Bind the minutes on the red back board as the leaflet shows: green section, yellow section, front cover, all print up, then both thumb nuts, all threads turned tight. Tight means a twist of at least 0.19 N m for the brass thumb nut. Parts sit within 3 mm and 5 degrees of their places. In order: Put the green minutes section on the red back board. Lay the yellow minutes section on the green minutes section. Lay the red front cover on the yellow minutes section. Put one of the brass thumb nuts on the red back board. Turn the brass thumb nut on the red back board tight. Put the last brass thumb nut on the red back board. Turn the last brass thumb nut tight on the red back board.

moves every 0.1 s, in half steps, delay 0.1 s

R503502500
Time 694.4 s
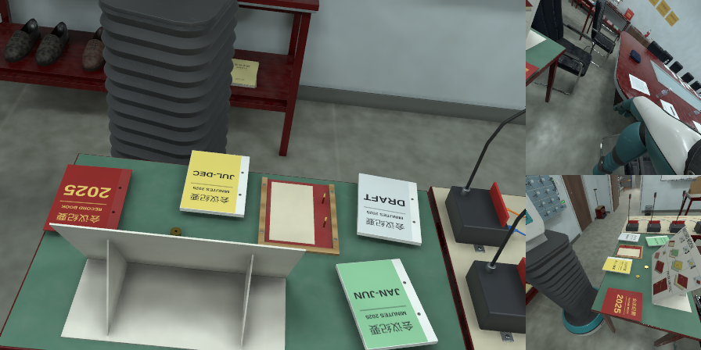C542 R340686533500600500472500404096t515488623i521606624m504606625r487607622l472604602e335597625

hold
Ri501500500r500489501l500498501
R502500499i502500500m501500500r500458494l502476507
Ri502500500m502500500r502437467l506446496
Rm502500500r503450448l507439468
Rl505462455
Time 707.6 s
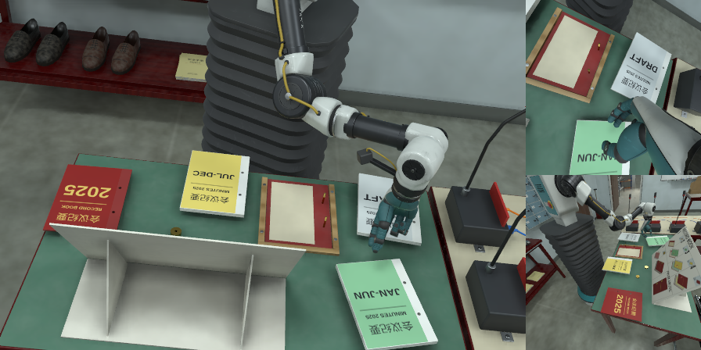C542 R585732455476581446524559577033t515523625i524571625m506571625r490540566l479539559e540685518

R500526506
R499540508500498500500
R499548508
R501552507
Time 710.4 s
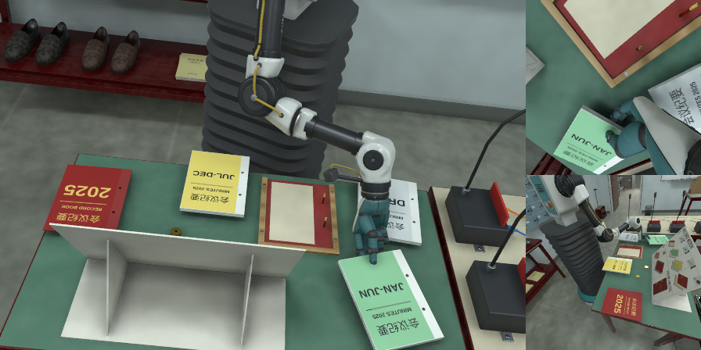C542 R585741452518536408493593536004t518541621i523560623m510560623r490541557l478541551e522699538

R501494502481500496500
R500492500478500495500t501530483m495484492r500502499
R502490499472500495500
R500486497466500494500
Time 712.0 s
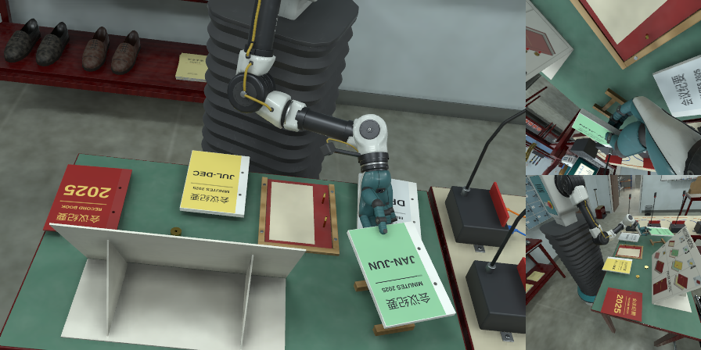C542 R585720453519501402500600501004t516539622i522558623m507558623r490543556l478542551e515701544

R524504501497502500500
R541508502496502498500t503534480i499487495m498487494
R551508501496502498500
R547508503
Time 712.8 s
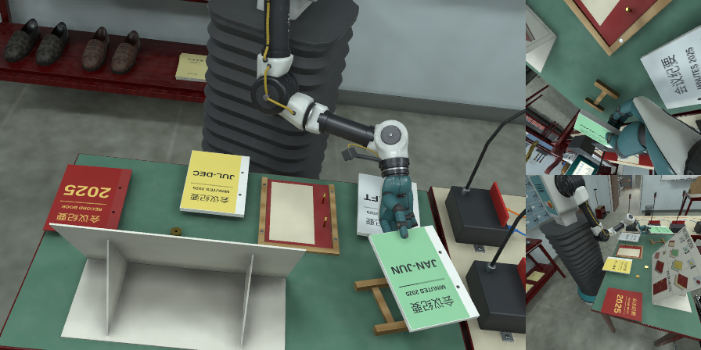C542 R596723453516499401500600499004t516539622i523558623m506558623r490543556l478542551e529702547

hold
hold
B499501499
B495506496
B488513491
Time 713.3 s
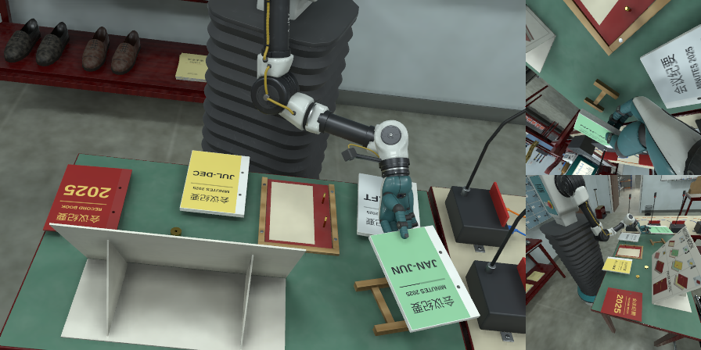C542 R596723453516499401501600499004t516539622i523558623m506558623r490543556l478542551e529702548

R498496507 B482520486
B477526481
B472531477
B468536474
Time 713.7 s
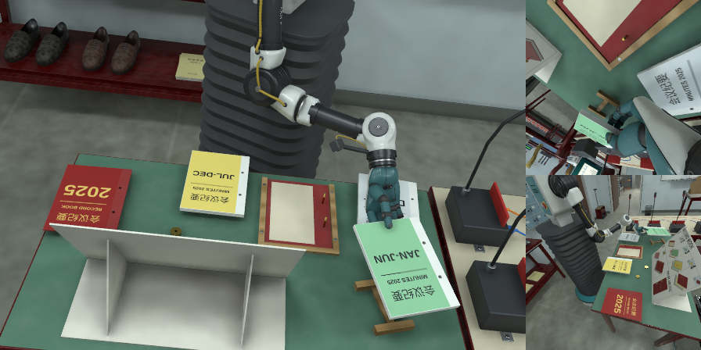C542 R585723463512499401501600499004t516539622i523558623m506558623r490543556l478542551e522702562

B465540472
B463542470
B461545468
Rt503535479i499488495m499488495 B462545468
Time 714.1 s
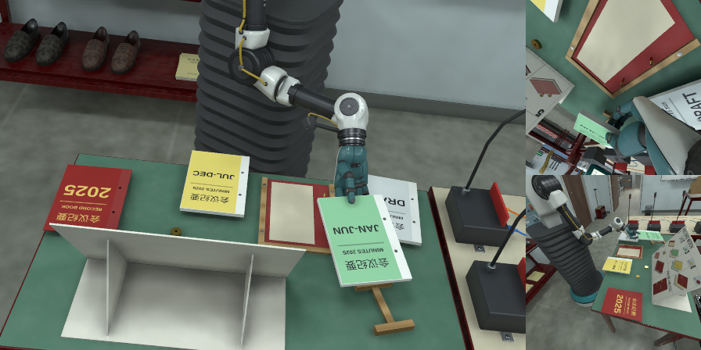C542 R567722482503499400500600499004t516539622i523558623m506558623r490543556l478542551e511702587

B462544468
B463542469
B466539472
B470535475
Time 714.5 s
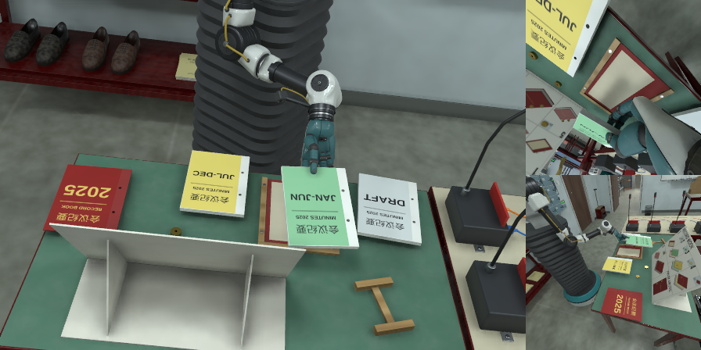C542 R548722503494499400500600499004t515539622i524558623m505559623r490543556l478542551e503702612

B474530479
B478524483
B484518487
B490511491
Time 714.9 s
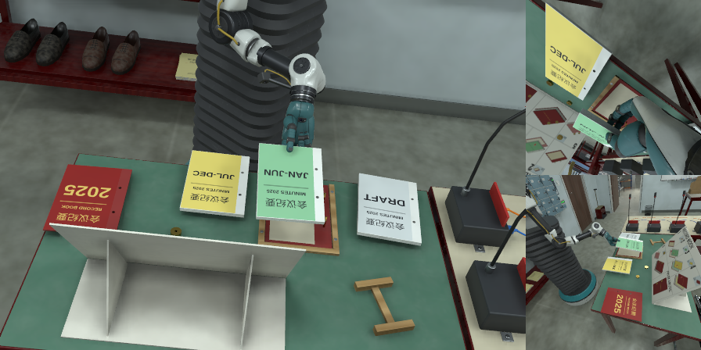C542 R538722518488499401500600499004t515539622i524558623m505559623r490543556l478542551e499702628

hold
hold
R503504497
R508508501
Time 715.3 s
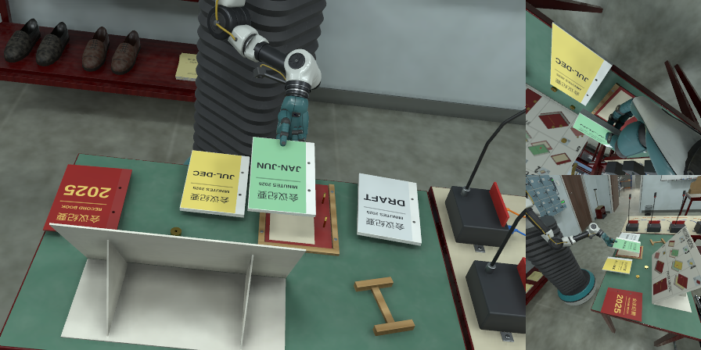C542 R536723520487499401500600499004t515539622i524558623m505559623r490543556l478542551e499702629

R517514501
R530528495497500500500
R541540489
R547546487497500500500
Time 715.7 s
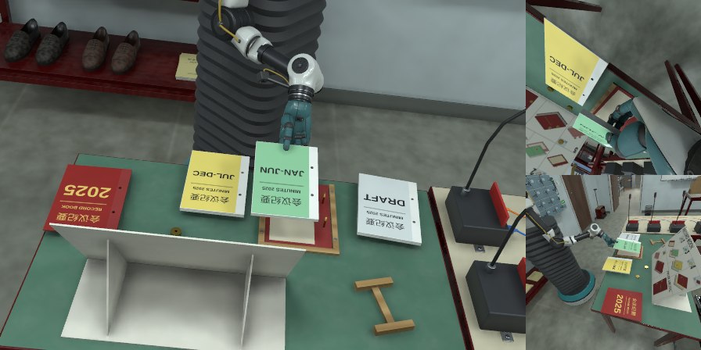C542 R540727519487498401500600498004t515539622i524558623m505559623r490543556l478542551e505702629

R543544489
R535534494497500500500
R523524496
R513512500
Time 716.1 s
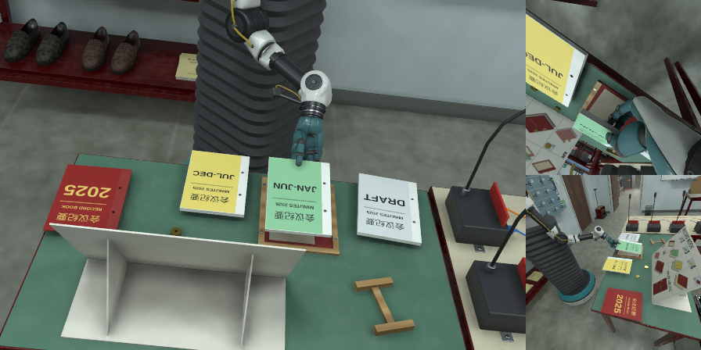C542 R548735517487497401500600497004t515539622i524558623m505559623r490543556l478542551e513700626

Rt504535478m500488495
hold
hold
hold
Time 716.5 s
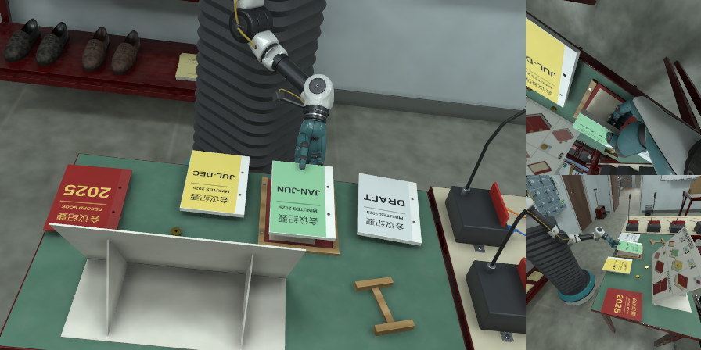C542 R549736517487498401501600497004t515539622i524558623m505559623r490543556l478542551e514700626

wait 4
R498498501
hold
hold
hold
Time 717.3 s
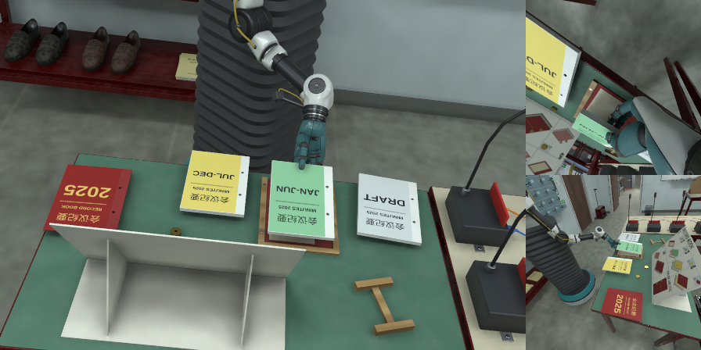C542 R549736517487498401501600497004t515539622i524558623m505559623r490543556l478542551e514700626

R501502504
R501504507
R501510510
R501512510499500498500
R501514507504500499500
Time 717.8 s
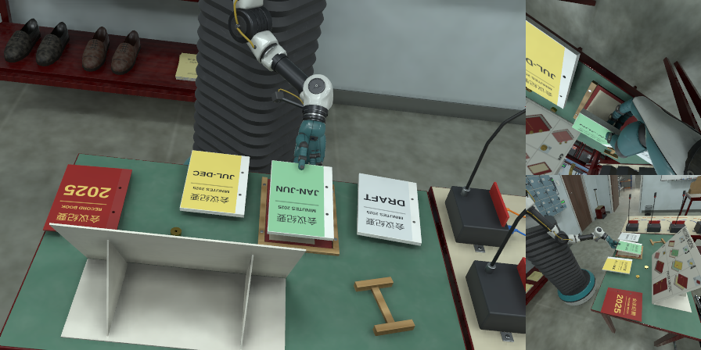C542 R549737518487498401501600497004t515539622i524558623m505559623r490543556l478542551e514701627

R500512503510500499500
R500510500517500499500
R500508500524500498500
R500508500530500498500
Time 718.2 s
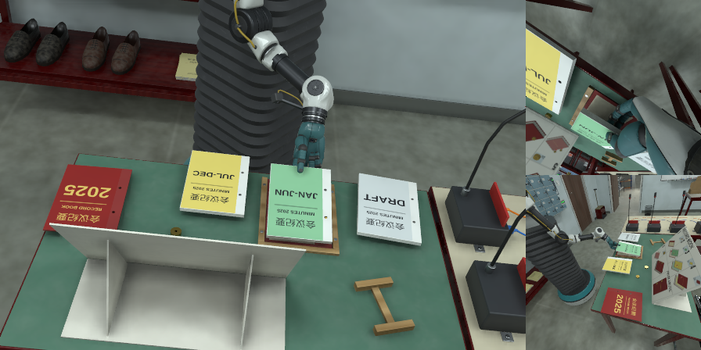C542 R549740518487507401502600507004t515540622i524559623m505559623r490543556l478542551e514700625

R500508500531500500500
R502508499531500500500t505534479i497486495
R502508499533500499500
R502508499533500499500t504532480i497483493
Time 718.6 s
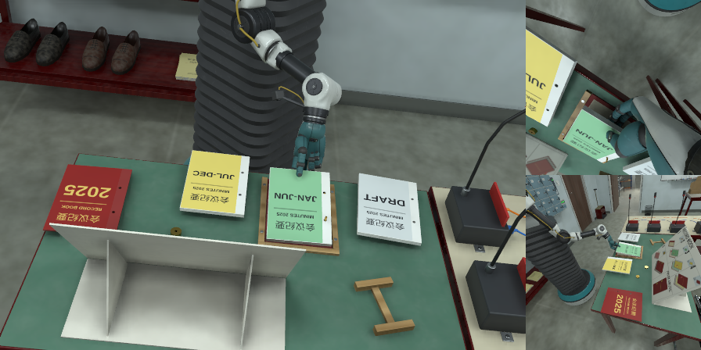C542 R549743518487529405502596529003t516542621i524561624m505561624r490543556l478542551e516697620

R500508497533500499500t504530481i497482492m500484492
R502506499531500500500
R499504498528500500500
R500504500523500499500t503528483i496480491m498483491
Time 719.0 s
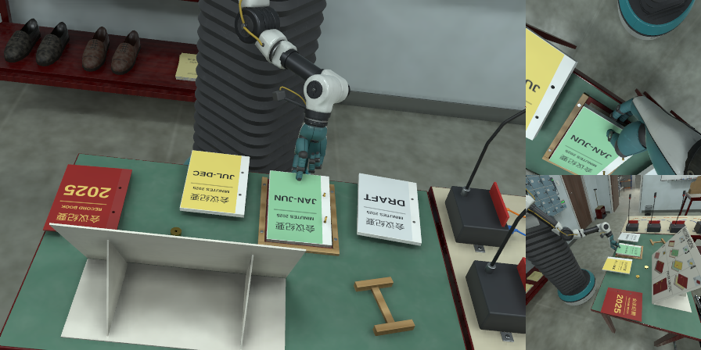C542 R549744518488549414503587549003t517544620i524562625m507562625r490543556l478542551e519693612

R498504501517500499500
hold
hold
Rt504526485i499478491m501481490
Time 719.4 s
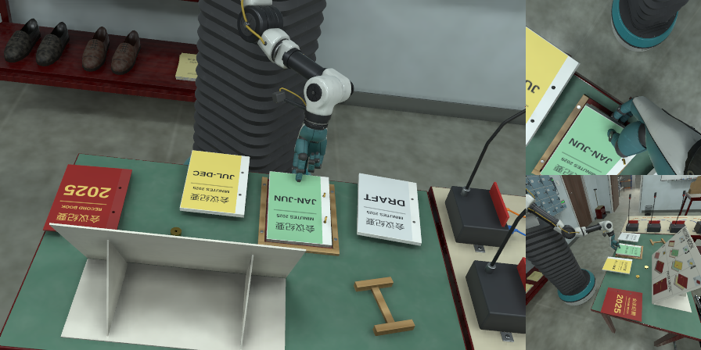C542 R548745517488557419503582557003t515545619i521563625m505562625r490543556l478542551e520691610

hold
hold
R500504503
hold
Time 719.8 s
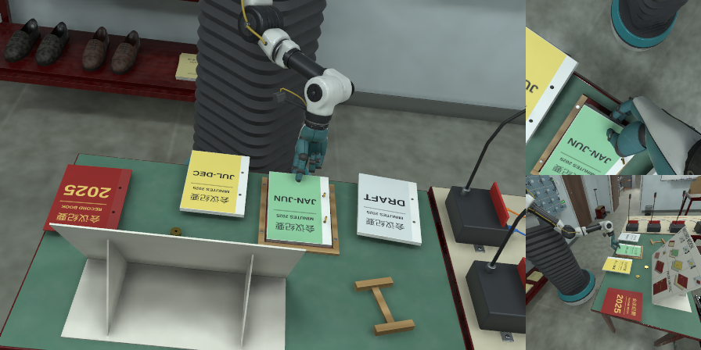C542 R549745517489557419504582557003t518544620i525563625m510562625r490543556l478542551e520691610

hold
Rt501525486i496479491
Rt501524487m495482490
R498502501504502502500t500513494i498489496m497490495
Rt500501500i499500500m501500500
R500502503501500502500t500498500i500502500m501502500
Rt500497500i500503500m502503500
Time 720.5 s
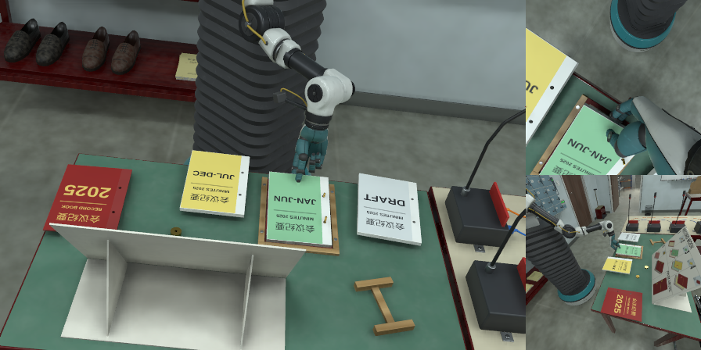C542 R549745517488558420504581558006t518543620i525565625m510563626r490543556l478542551e520690609

R500500506t500499500i500501500m501502500
R499500511t500499500i500501500m501503500
R501500520t500499500i500499500m501504500
R501500526
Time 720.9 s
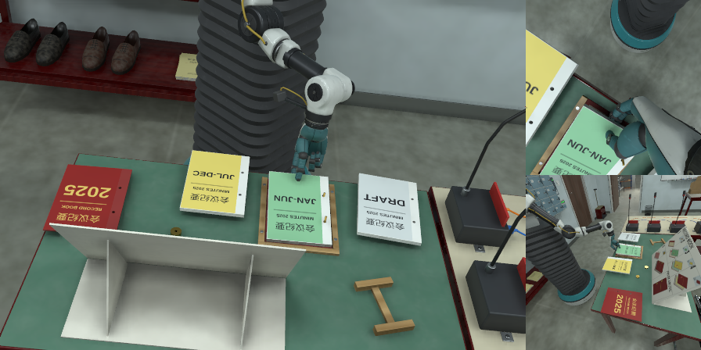C542 R549745519488558420504581559010t517540620i525566625m511565626r490543556l478542551e519692610

R501498526t500498500i500500499m501504499
R501492526i500500499m500502499
R504474523t499491503i499502500m499502500r500499502l500499501
R504450520t498489503m497501500r500498506l501498506
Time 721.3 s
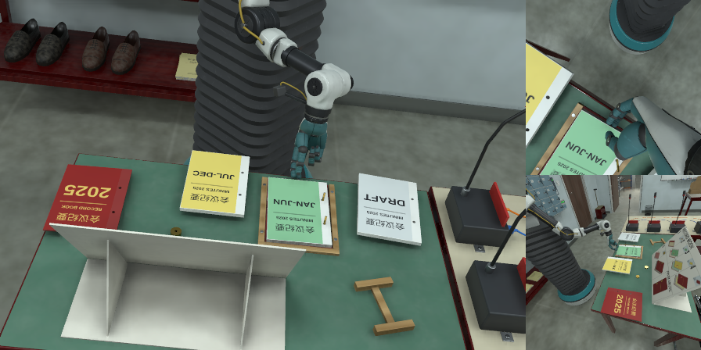C542 R549743524488558420503581558016t517537621i525567625m511569625r490543556l478542551e517694614

R502438514t498489503m497500500r500498504l500498504
R501444510t499493502m497500500r500497504
R501462507r500499505l501499503
Rt500498501l501499503
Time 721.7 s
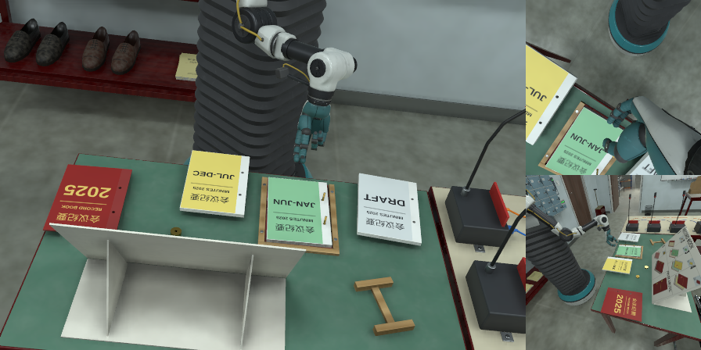C542 R549732527488558420504581558028t515526624i524568625m507569625r490540562l478539556e516695614

R500496503
Rr500500502l500500502
Rm499499500
R498500501t500498500i500503500m499501500
R488498510502504499500
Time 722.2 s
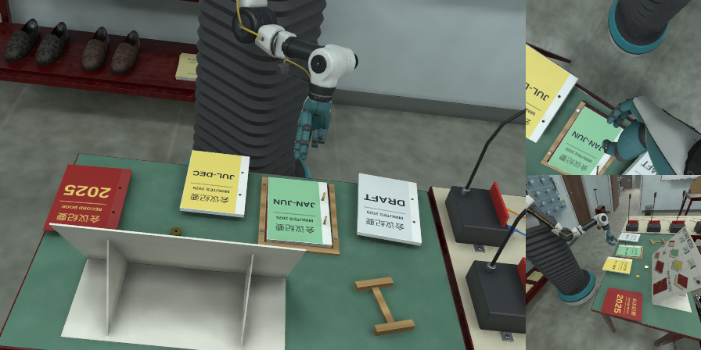C542 R549731527488558420503581558029t515525625i524569625m506569625r490540566l479539559e516695614

R471496522505508496500m500502500
R445496534508514494500
R421496540511520491500
R404500542514526491500
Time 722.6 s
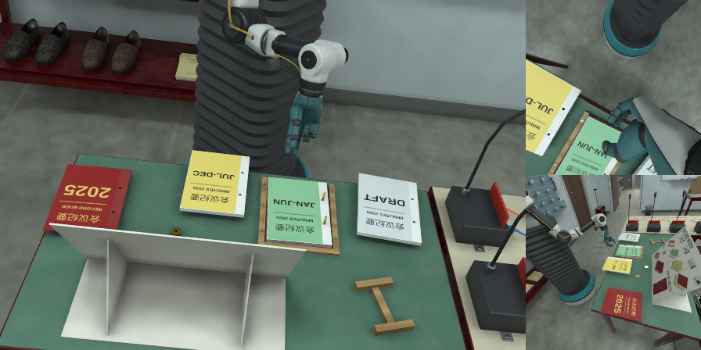C542 R539730533483563424512578561033t515523625i524571625m506571625r490540566l479539559e504697615

R396504538516528491500
R394512529519530492500
R393518519522530492500
R399524507525530495500
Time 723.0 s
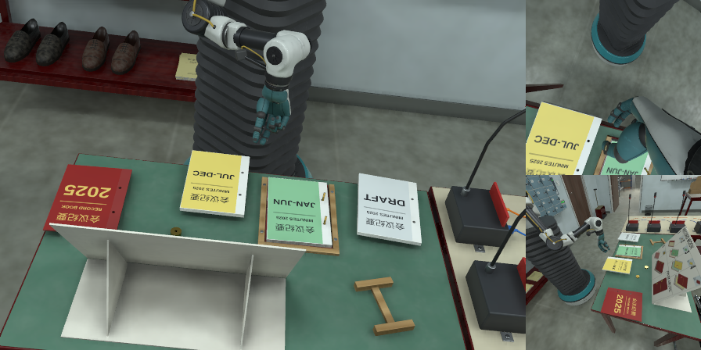C542 R517733539473573437530569566033t515523625i524571625m506571625r490540566l479539559e476689611

R408530496524528498500
R433530489518522500500
R458522488513514500500
R481512493
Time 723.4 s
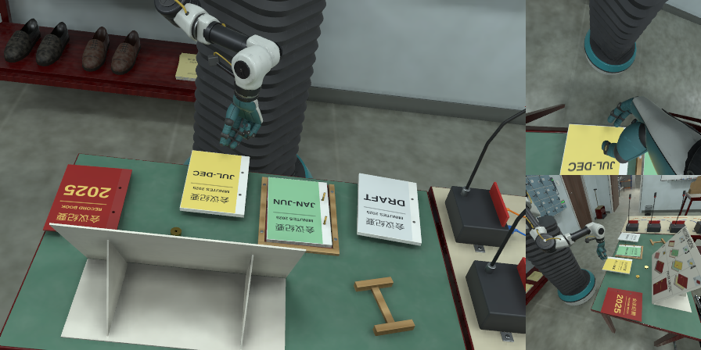C542 R501738538465580452541559569033t515523625i524571625m506571625r490540566l479539559e465680605

hold
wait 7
R501502502
hold
hold
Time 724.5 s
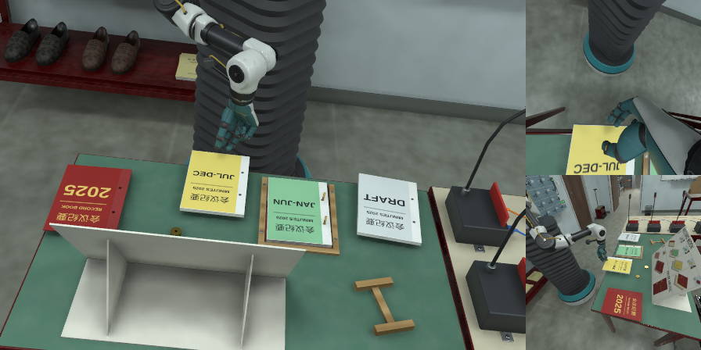C542 R501739538465581453542559570033t515523625i524571625m506571625r490540566l479539559e465680605

hold
R503508503
R501516504
R501528504
R500534503
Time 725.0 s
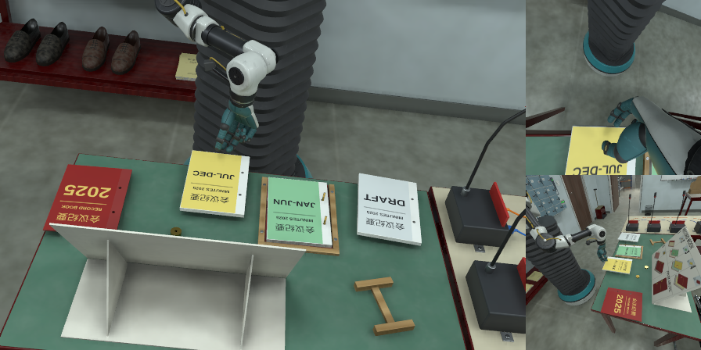C542 R501742538465581453542559570033t515523625i524571625m506571625r490540566l479539559e466681606

R500534500
R498526494
R497516490
R494506484
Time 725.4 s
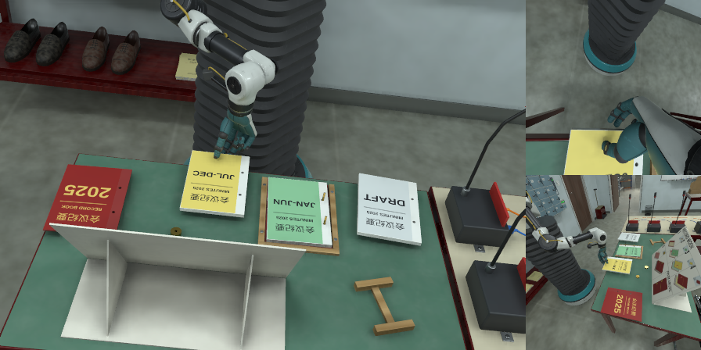C542 R500747537465581453542559570033t515523625i524571625m506571625r490540566l479539559e470684607

R495502481
R496500483t500502500
R498500488493498501500t500501500i500498500m500499500
R497498497487496503500t500502500i499500500m501500500
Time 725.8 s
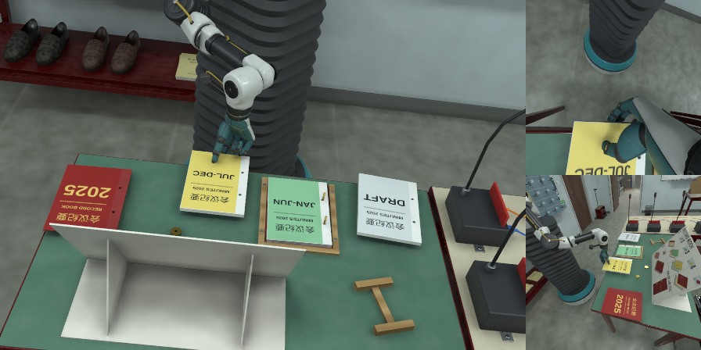C542 R499747533465580452541560569032t515524625i524571625m506571625r490540566l479539559e471684606

R498496504477494504500t500507498i499497499m500497499r500500499
R502494509470490505500t501510498i499496499m500496499r500500497l500501498
R502494512466488503500t501510498i500495499m499496499
R503494510466484503500t500507498m500497499r500500497l501500497
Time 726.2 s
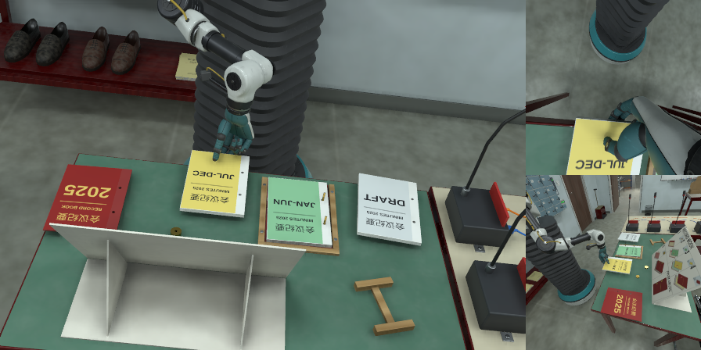C542 R499746534466568435535573558019t516533623i523567625m506568624r490540564l478540558e465685612

R502494509470480505500t500506498i500496499m500496499r500501498l500500498
R502494509474476506500t500505499i500496500m500495499r500501498l500501498
R501494507480470507500t500505499i499496500
R501494504484466506500t500505499i499496500m500495499
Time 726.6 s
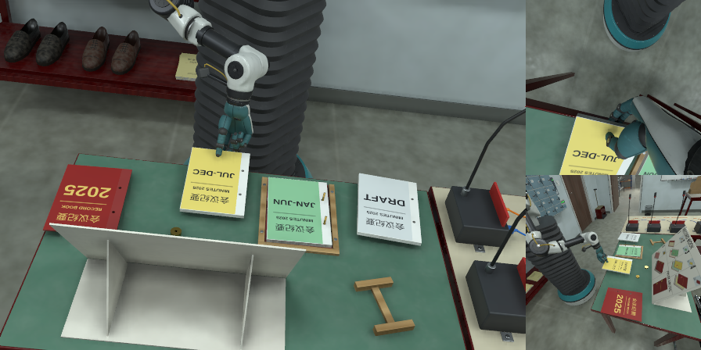C542 R499744535476553419524584549010t516539621i523563624m506565624r490541561l478540555e458685620

R500494503487466506500t501507498i499495499m500494498
R500496503485468507500t501508497i500495498m500493498r500500499
R500498503486474509500t501509497i500494498
R501498504488482510500t500510497m499493498
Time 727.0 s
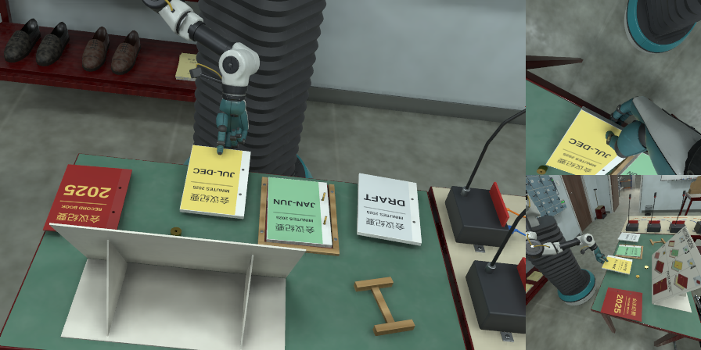C542 R500742534493544411509590544006t517540621i523561624m506562624r490541561l478540555e453683623

R503498503489490509500t500512496i499493499
R503500503488496508500t500513495i499492498m500492497l500500499
R501498502485500504500t500514494i499491497m500491496r499501499
R501496502484500503500t500516493i499490496m500490496
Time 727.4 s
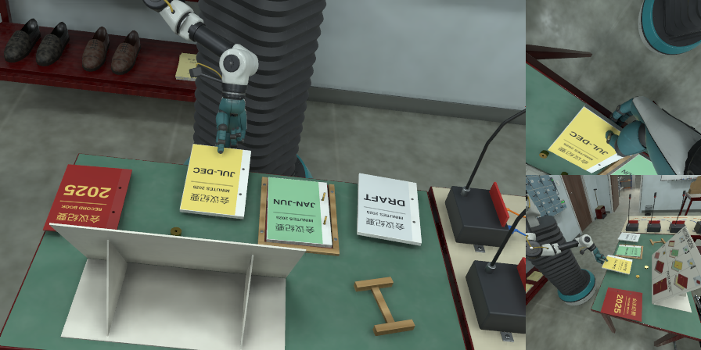C542 R500742535495536407502593536005t517541622i523561624m506561624r490541560l478540554e454686627

R501494502481500503500t500517493i499489497
R503494500479500502500t500519492r500500499
R500490497473500502500t500520491i498489497m499490496
R502486496469500500500t501523490i498488496m499489496l501500499
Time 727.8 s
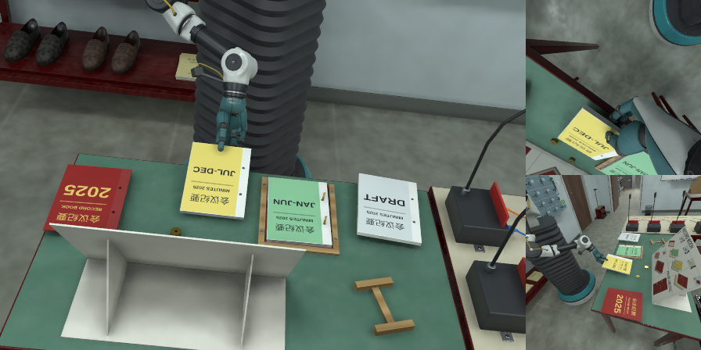C542 R500739534494522403501598522005t517540622i524560625m506560624r490541559l478540554e455689632

R502482499467500501500t501524489
R501476502470500502500t501527487i498488496m500489496r500501499
R502464506480500501500t502529486
R503456510487500500500t502530484
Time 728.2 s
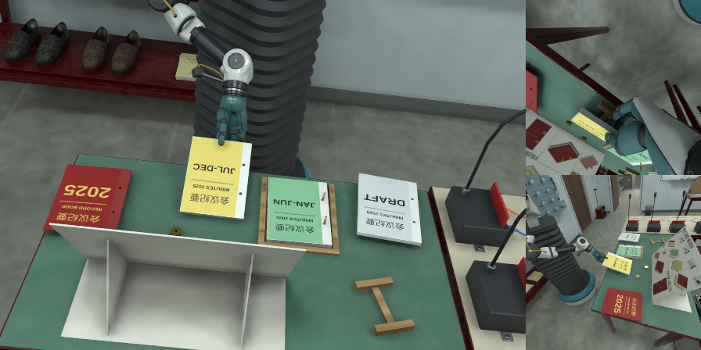C542 R500734534494503400500600503005t516538624i524558624m506559624r490542559l479541553e455690637

R503460510t502531483i498488495m499489495r500500499
R502474509t502532482i498487495m499488495l500501499
R501486504
Rt503534481i497486495m499487495
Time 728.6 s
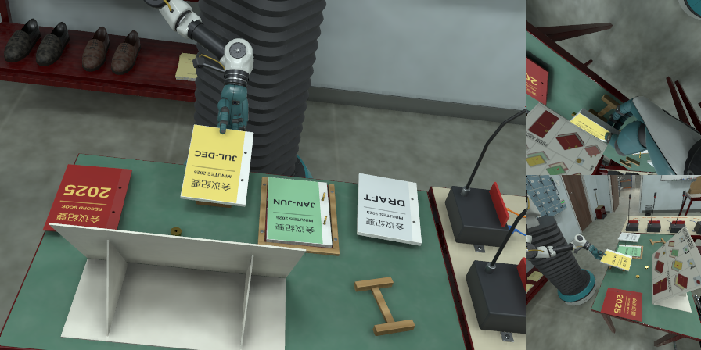C542 R500727536494501400500600501005t516539623i524558624m506559624r490542558l478541552e452687636

hold
Rt504535479i497485494m499486494r500501499
Rt504536478l500500499
R509496498496500501500t504537477i498484493m500486493
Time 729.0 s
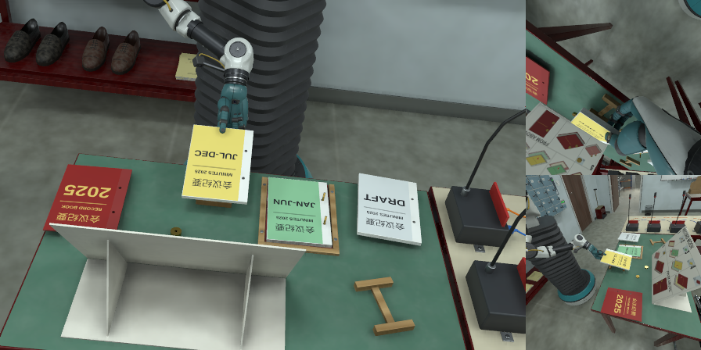C542 R500727536494501400500600501004t516539623i523559625m506559624r490543557l478541552e452687636

R519490495
R539484488t504538476i497483493m499485493r500500499
R563478481496500498500
R580480474
